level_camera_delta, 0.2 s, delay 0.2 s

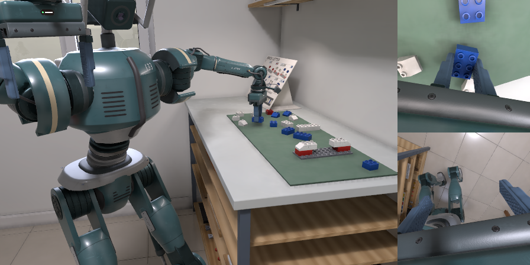R -235 72 495, 0 100 0, -70 0 -72, 110. L 260 387 1379, 0 100 -1, -49 -1 -87, 31. Base. Camera 1266, -1 31 95, 100 4 0

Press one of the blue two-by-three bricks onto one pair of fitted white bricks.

R500500500 L523473414500482501470 B500500500
